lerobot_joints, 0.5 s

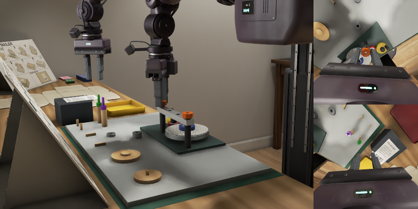R joints 112 42 -123 82 -74 18 83, 555 -297 163, 0 0 -100, 71 -70 0, 32. L joints 101 6 -110 93 -70 10 132, 437 -32 115, 0 0 -100, -70 -71 0, 34. Torso joints 697. Base. Camera 862 902 342, -39 -89 -23, -91 41 -3
{"right_j1.pos": 111.7, "right_j2.pos": 41.7, "right_j3.pos": -123.3, "right_j4.pos": 82.0, "right_j5.pos": -73.7, "right_j6.pos": 18.1, "right_j7.pos": 83.0, "right_grip.pos": 29, "left_j1.pos": 101.0, "left_j2.pos": 5.9, "left_j3.pos": -109.9, "left_j4.pos": 92.6, "left_j5.pos": -70.4, "left_j6.pos": 9.8, "left_j7.pos": 132.2, "left_grip.pos": 31, "t1.pos": 697.4, "forward.pos": 0.0, "left.pos": 0.0, "turn_left.pos": 0.0}

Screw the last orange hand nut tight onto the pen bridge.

{"right_j1.pos": 111.8, "right_j2.pos": 41.7, "right_j3.pos": -123.2, "right_j4.pos": 82.0, "right_j5.pos": -73.8, "right_j6.pos": 18.2, "right_j7.pos": 83.0, "right_grip.pos": 29, "left_j1.pos": 98.9, "left_j2.pos": 6.6, "left_j3.pos": -107.3, "left_j4.pos": 92.1, "left_j5.pos": -73.1, "left_j6.pos": 8.0, "left_j7.pos": 154.1, "left_grip.pos": 15, "t1.pos": 696.2, "forward.pos": -0.2, "left.pos": -0.1, "turn_left.pos": 0.0}
